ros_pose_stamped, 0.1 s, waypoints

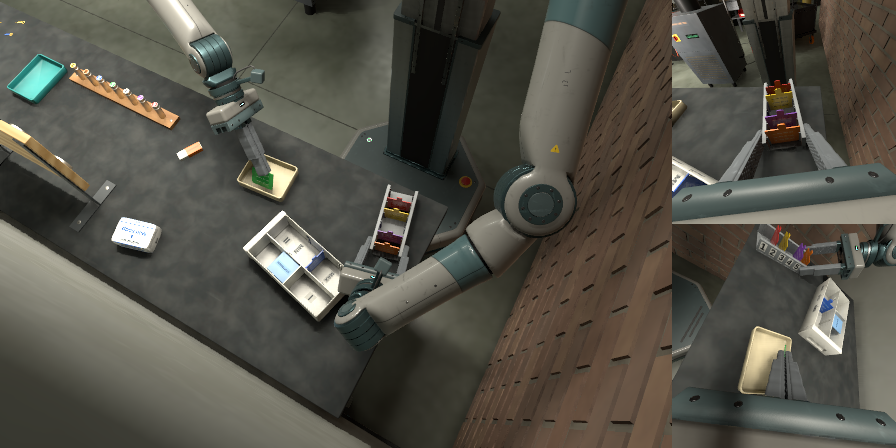R 462 -183 910, 37 54 -75, 88 7 48, 1. L 486 145 871, -76 -17 -63, -22 98 0, 69. Camera 799 272 1824, -30 -24 -92, -49 87 -7
right_pose: {position: {x: 0.4621, y: -0.1829, z: 0.9104}, orientation: {x: -0.587, y: -0.729, z: -0.350, w: 0.027}}
right_gripper: {position: 0.0010}
left_pose: {position: {x: 0.4856, y: 0.1452, z: 0.8706}, orientation: {x: 0.100, y: -0.897, z: 0.049, w: 0.428}}
left_gripper: {position: 0.0691}

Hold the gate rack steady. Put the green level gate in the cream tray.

right_pose: {position: {x: 0.4635, y: -0.1877, z: 0.8981}, orientation: {x: -0.587, y: -0.728, z: -0.355, w: 0.021}}
right_gripper: {position: 0.0197}
left_pose: {position: {x: 0.4859, y: 0.1462, z: 0.8701}, orientation: {x: 0.106, y: -0.896, z: 0.049, w: 0.429}}
left_gripper: {position: 0.0593}
